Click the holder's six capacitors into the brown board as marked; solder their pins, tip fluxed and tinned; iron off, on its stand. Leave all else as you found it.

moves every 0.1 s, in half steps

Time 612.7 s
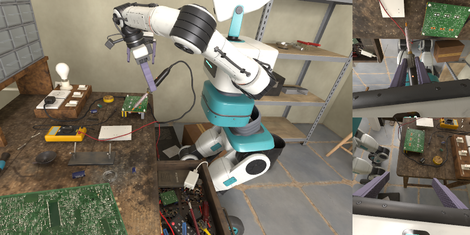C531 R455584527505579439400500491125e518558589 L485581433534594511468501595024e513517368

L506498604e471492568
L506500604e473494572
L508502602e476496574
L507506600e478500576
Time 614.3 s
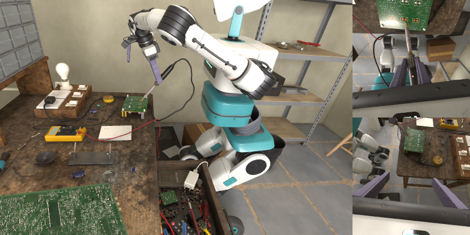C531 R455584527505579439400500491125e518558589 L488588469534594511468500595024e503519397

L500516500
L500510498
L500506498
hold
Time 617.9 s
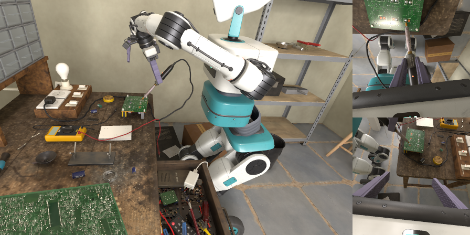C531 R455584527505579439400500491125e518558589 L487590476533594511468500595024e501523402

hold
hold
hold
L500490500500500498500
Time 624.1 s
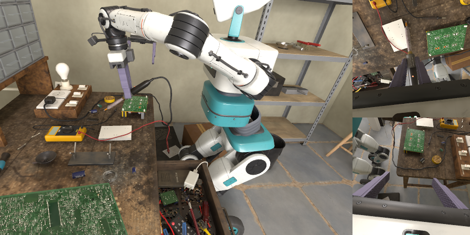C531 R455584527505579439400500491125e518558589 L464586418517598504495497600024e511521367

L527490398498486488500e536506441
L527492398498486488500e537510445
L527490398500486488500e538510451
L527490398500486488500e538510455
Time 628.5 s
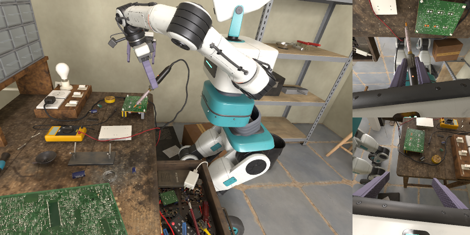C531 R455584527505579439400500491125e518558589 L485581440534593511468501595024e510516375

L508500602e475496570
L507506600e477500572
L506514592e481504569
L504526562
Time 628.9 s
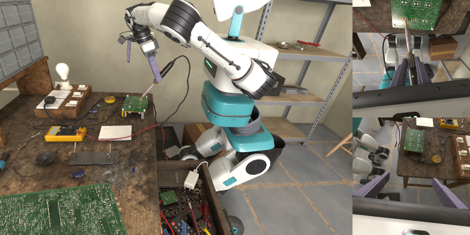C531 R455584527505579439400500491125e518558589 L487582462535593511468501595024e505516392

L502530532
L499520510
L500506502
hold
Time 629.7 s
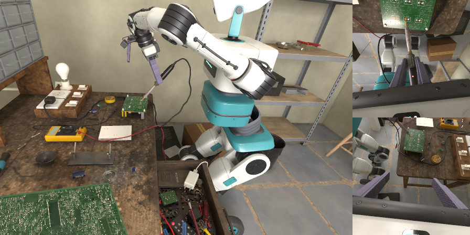C531 R455584527505579439400500491125e518558589 L488587466534593512468500595024e503518395

L500510498
L498518498
L498516500
L500510502
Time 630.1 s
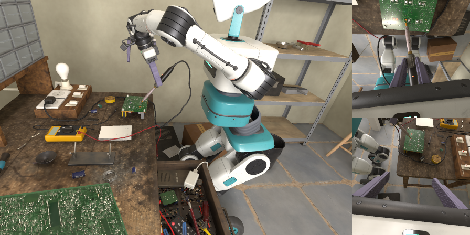C531 R455584527505579439400500491125e518558589 L487590466534593512468500595024e503519394

hold
L500502500
hold
hold
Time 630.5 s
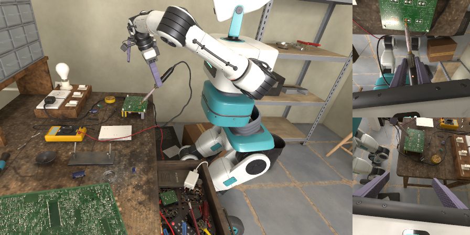C531 R455584527505579439400500491125e518558589 L488590466534593512468500595024e503519394

hold
hold
hold
hold
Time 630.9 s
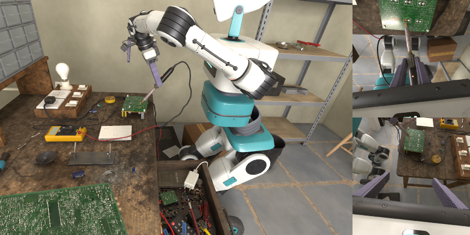C531 R455584527505579439400500491125e518558589 L488590466534593511468500595024e503519394

hold
hold
hold
hold
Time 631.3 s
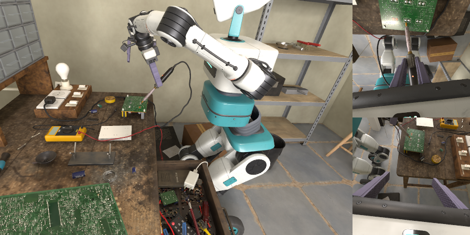C531 R455584527505579439400500491125e518558589 L488590466534593512468500595024e503519394

hold
L500490500
L499480496
L500480486
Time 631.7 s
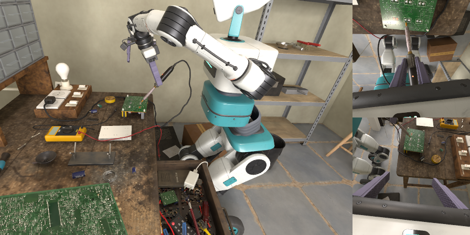C531 R455584527505579439400500491125e518558589 L487588466534593511468500595024e503519394

L503486475
L504498469
L504508471e507496475
L502514482
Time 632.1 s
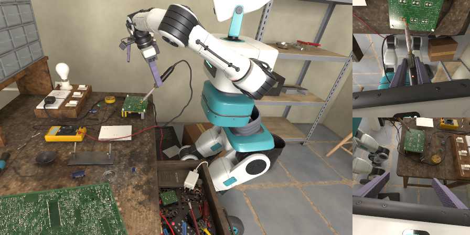C531 R455584527505579439400500491125e518558589 L488587461534593512468500595024e504518388

L501512496
L500512500
L500510500
hold
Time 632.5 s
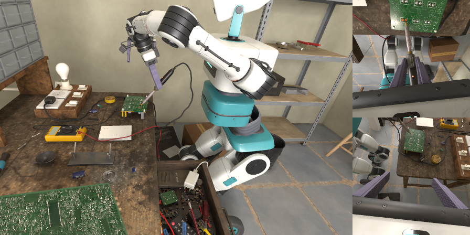C531 R455584527505579439400500491125e518558589 L488590459534593512468500595024e504518388

L500502500
hold
hold
hold
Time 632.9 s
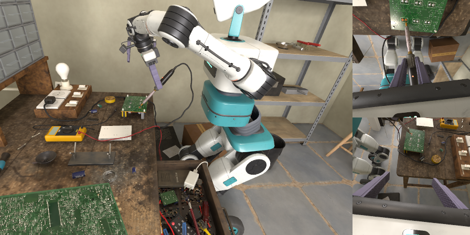C531 R455584527505579439400500491125e518558589 L488590459534593511468500595024e504518388

hold
hold
hold
hold
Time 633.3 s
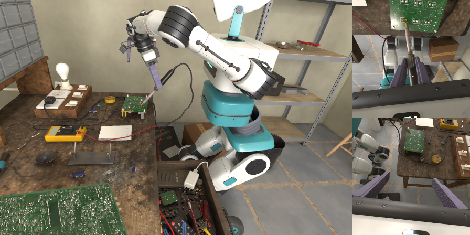C531 R455584527505579439400500491125e518558589 L488590459534593512468500595024e504518388

hold
hold
hold
hold
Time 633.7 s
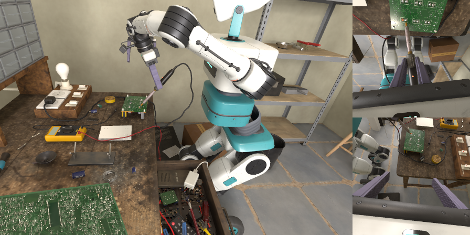C531 R455584527505579439400500491125e518558589 L488590459534593512468500595024e504518388

L500490500
L500482498
L501484492
L502494486
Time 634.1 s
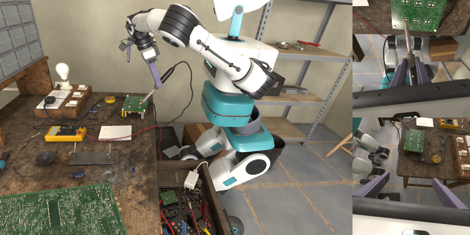C531 R455584527505579439400500491125e518558589 L488588458534593512468500595024e505518387

L500506488
L499512496
L500512500
L500510500
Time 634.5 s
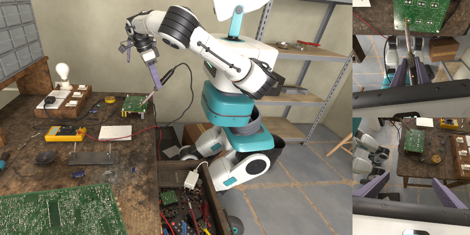C531 R455584527505579439400500491125e518558589 L488590457534593512468500595024e504519386

hold
hold
hold
hold
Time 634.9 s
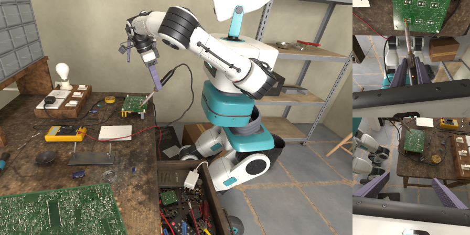C531 R455584527505579439400500491125e518558589 L488590457534593512468500595024e504519385

hold
hold
hold
hold
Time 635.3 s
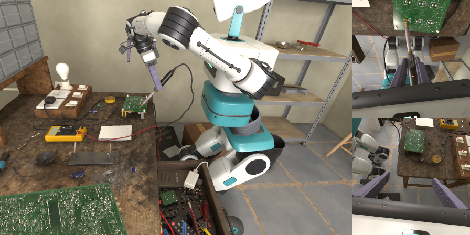C531 R455584527505579439400500491125e518558589 L488590457534593512468500595024e504519385

hold
hold
hold
hold
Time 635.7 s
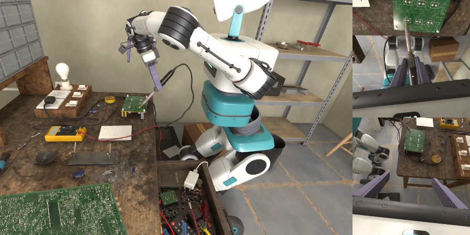C531 R455584527505579439400500491125e518558589 L488590457534593512468500595024e504519385

hold
hold
hold
hold
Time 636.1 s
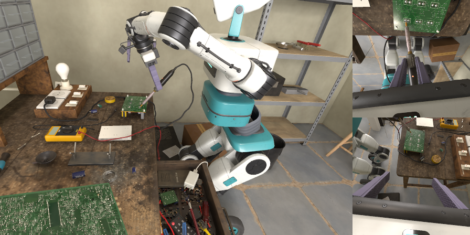C531 R455584527505579439400500491125e518558589 L488590457534593512468500595024e504519385

hold
hold
hold
hold
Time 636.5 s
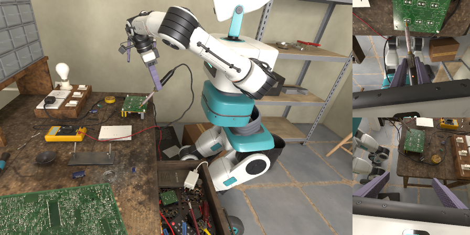C531 R455584527505579439400500491125e518558589 L488590457534593512468500595024e504519385

L500500500500498498500
hold
hold
hold
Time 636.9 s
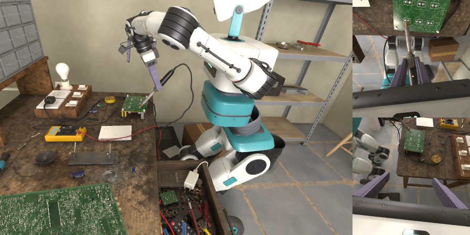C531 R455584527505579439400500491125e518558589 L488590457534593512468500595024e504519385

hold
hold
hold
hold
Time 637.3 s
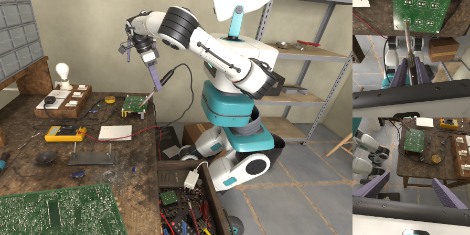C531 R455584527505579439400500491125e518558589 L488590457534593512468500595024e504519385

hold
hold
hold
hold
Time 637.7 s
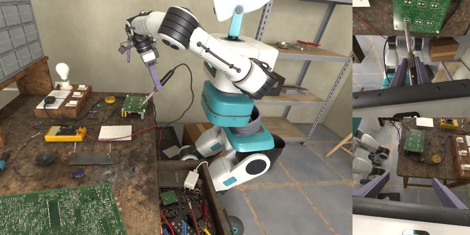C531 R455584527505579439400500491125e518558589 L488590457534593512468500595024e504519385

hold
hold
hold
hold
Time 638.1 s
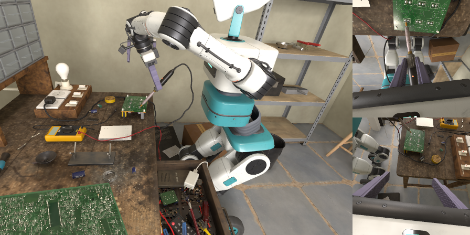C531 R455584527505579439400500491125e518558589 L488590457534593512468500595024e504519385

hold
hold
hold
hold
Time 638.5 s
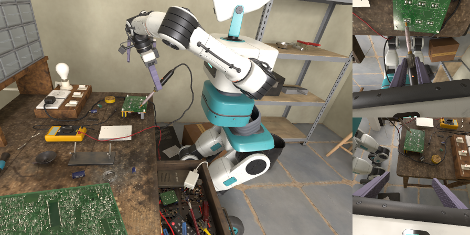C531 R455584527505579439400500491125e518558589 L488590457534593512468500595024e504519385

hold
hold
hold
hold
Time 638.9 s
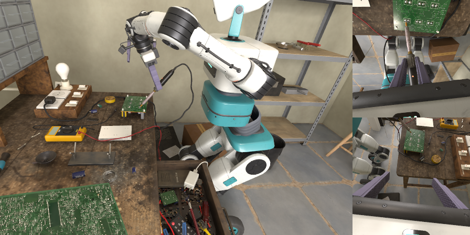C531 R455584527505579439400500491125e518558589 L488590457534593512468500595024e504519385

hold
hold
hold
hold
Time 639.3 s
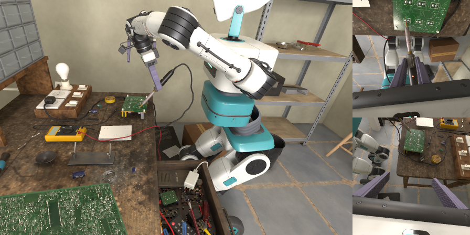C531 R455584527505579439400500491125e518558589 L488590457534593512468500595024e504519385

hold
hold
hold
hold
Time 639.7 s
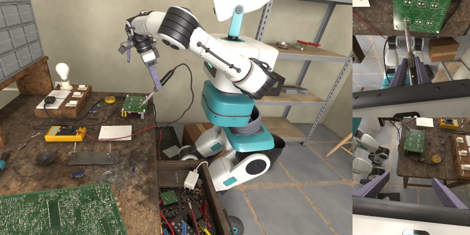C531 R455584527505579439400500491125e518558589 L488590457534593512468500595024e504519385

hold
hold
hold
hold
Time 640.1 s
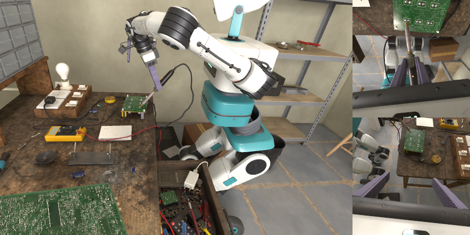C531 R455584527505579439400500491125e518558589 L488590457534593512468500595024e504519385

hold
hold
hold
L502492500
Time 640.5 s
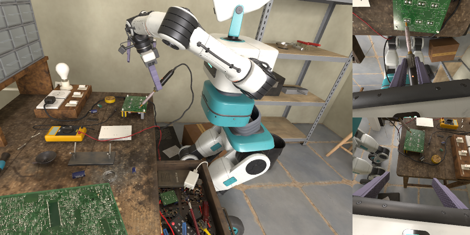C531 R455584527505579439400500491125e518558589 L488590457534593512468500595024e504519385

R497500496500498500460 L502482500
R492504483505492505460 L500468500
R479508466510484513460 L495462495500500502500e514478500
R464514444517474524500 L475476467500502514500
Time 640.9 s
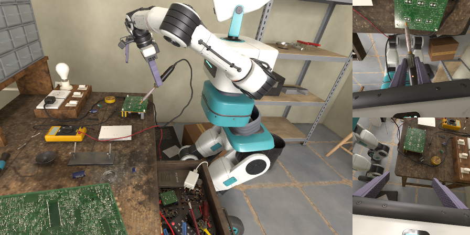C531 R453585523505581442401496484122e514559587 L488584456534593512467500595024e506516385

R454518426524466531460 L453496438499504526500
R448518416527462535460 L443516421498504533500
R446518416527462537460 L440532417499504534500
R447516418527462537460 L438536417497504535500e534500435
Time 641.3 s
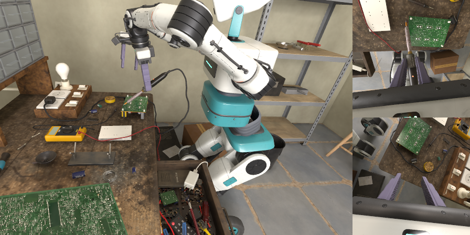C531 R441589506497592460413478455049e499558573 L476587441512599511471493596024e512515372

R446516416527462535479 L438536415497502535500e536502439
R446516416525462535500 L440536417499504534500e536510437
R444516417525462535500 L440534417499504534500
R444514417525460537500 L440532417497502537500
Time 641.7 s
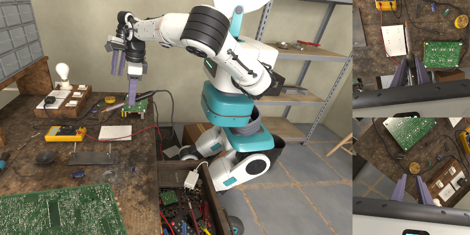C531 R429593487482596477439471427028e487555556 L462595422485598510477487596024e519517358

R442514415525460537500 L440534417497504535500
R442514415525462535500 L442532417498504533500
R444512415525462535500 L448528414498502531500e541530448
R444512413525462537500 L457524409497502525500
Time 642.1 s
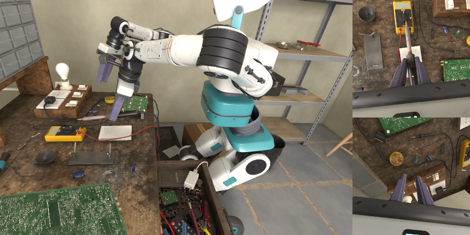C531 R418595471465593487468475409028e481552538 L451602406464593509482483597024e528524346

R444512413525462537500 L465518406498502516500e543550448
R442510413525460535500 L477514400499500508500
R444510415525462535500 L485510401
R457508433520470528500 L490504423
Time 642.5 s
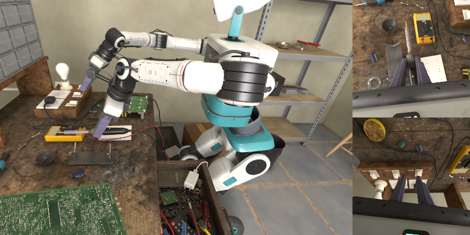C531 R405598451445583491502491400028e480552520 L444606384454588509485482597024e537534336

R472506455513480518500 L493502448
R485504480505490509500 L497500474
R495502495
hold
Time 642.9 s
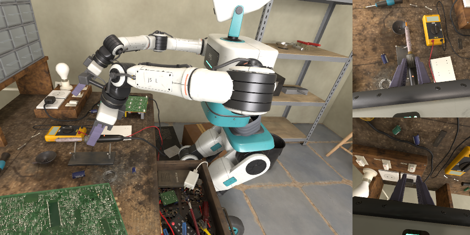C531 R400599442437577491516501401028e480552514 L442606375454588509485483597024e539535334

hold
hold
hold
R500502502
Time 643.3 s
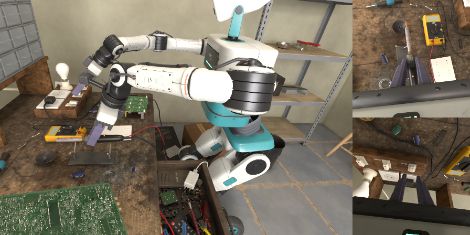C531 R400599443437577490516500401028e480552514 L442606375454588509485483597024e539535334

hold
hold
hold
hold
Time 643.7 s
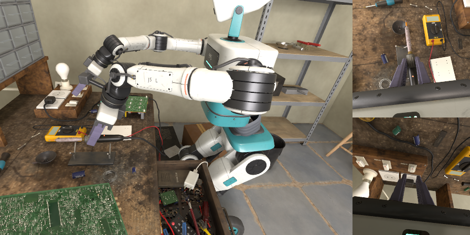C531 R400599443437577490516500401028e480552514 L442606375454588509485483597024e539535334

hold
hold
R494512499
R488524500
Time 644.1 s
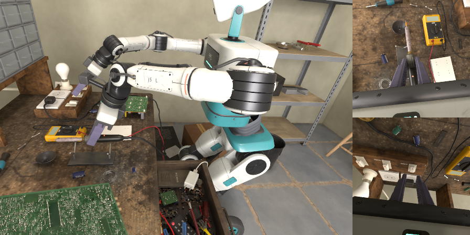C531 R400599443437577490515500401028e480553514 L442606375454588509485483597024e539535334

R486536498
R483538496
R488534498
R492524499
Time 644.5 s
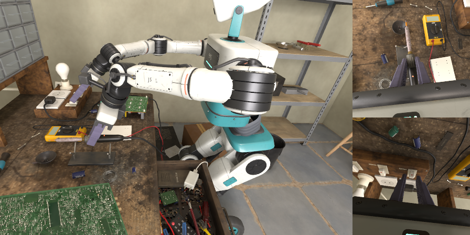C531 R396608442437577490515500401028e480556511 L442606375454588509485483597024e539535334

R496514499
hold
hold
R500498502500500500481
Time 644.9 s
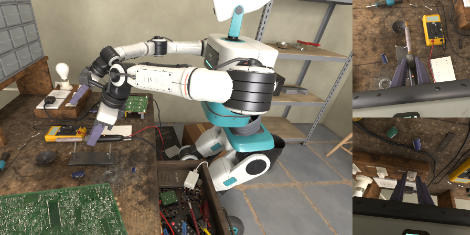C531 R396610442437577490516500401028e480557511 L442606375454588509485483597024e539535334

hold
hold
R500500500
R498500502
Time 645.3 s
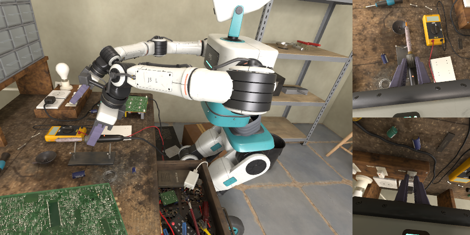C531 R396609442437577490516500401015e480557511 L442606375454588509485483597024e539535334

R492500501
R486500500
R480500499
R480500499
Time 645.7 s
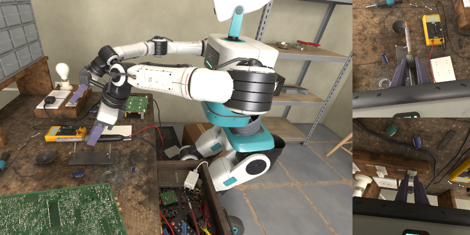C531 R394609442437577490516500401015e481557509 L443606375454588509485483597024e539535334

R486500500
R490500501
hold
hold
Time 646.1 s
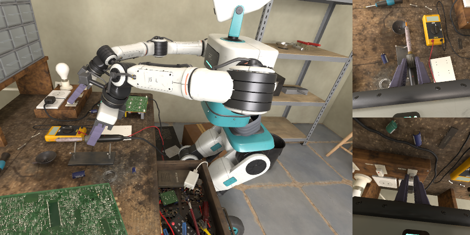C531 R393609442437577490516500401015e481557508 L443606375454588509485483597024e539535334

hold
hold
hold
hold
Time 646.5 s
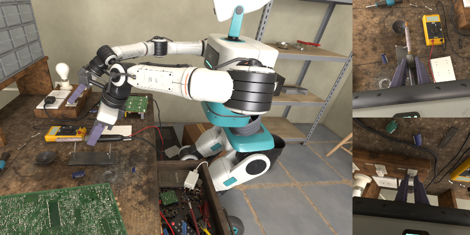C531 R393609442437577490516500401015e481557508 L443606375454588509485483597024e539535334

hold
R492500501498500502513
hold
hold
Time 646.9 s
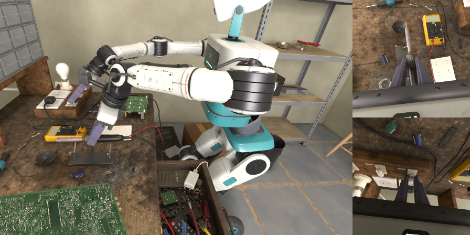C531 R393609442437577490516500401015e481557508 L443606375454588509485483597024e539535334

hold
R500502498500500502500
R508486499
R514470502
